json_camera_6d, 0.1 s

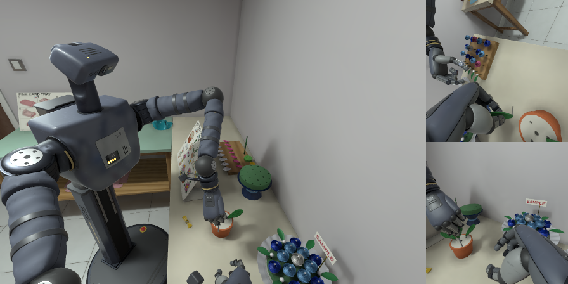R 40 374 561, -21 27 94, 88 -37 30, 17, tips 15 24 124, 16 69 125, 6 43 74, -10 40 66, -21 39 60. L 19 290 721, 36 66 66, 12 -74 66, 0, tips 14 -39 125, 16 -55 126, 6 -43 69, -10 -41 61, -21 -40 56. Base. Camera 802, 5 -84 -53
{"right": {"position": [0.040, 0.374, 0.561], "rotation": [-0.434, -0.886, 0.160, 0.877, -0.375, 0.302], "gripper": 0.017, "thumb": [0.015, 0.024, 0.124], "index": [0.016, 0.069, 0.125], "middle": [0.006, 0.043, 0.074], "ring": [-0.010, 0.040, 0.066], "little": [-0.021, 0.039, 0.060]}, "left": {"position": [0.019, 0.290, 0.721], "rotation": [-0.924, 0.161, 0.348, 0.122, -0.737, 0.665], "gripper": 0.000, "thumb": [0.014, -0.039, 0.125], "index": [0.016, -0.055, 0.126], "middle": [0.006, -0.043, 0.069], "ring": [-0.010, -0.041, 0.061], "little": [-0.021, -0.040, 0.056]}, "base": [0.000, 0.000, 0.000]}

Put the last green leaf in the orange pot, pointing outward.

{"right": {"position": [0.041, 0.374, 0.561], "rotation": [-0.434, -0.886, 0.160, 0.877, -0.375, 0.302], "gripper": 0.017, "thumb": [0.015, 0.024, 0.124], "index": [0.015, 0.069, 0.125], "middle": [0.006, 0.044, 0.074], "ring": [-0.010, 0.040, 0.066], "little": [-0.021, 0.039, 0.060]}, "left": {"position": [0.019, 0.292, 0.734], "rotation": [-0.870, -0.013, 0.493, 0.279, -0.836, 0.472], "gripper": 0.000, "thumb": [0.016, -0.046, 0.123], "index": [0.017, -0.050, 0.124], "middle": [0.006, -0.043, 0.070], "ring": [-0.010, -0.041, 0.061], "little": [-0.021, -0.040, 0.056]}, "base": [0.000, 0.000, 0.000]}
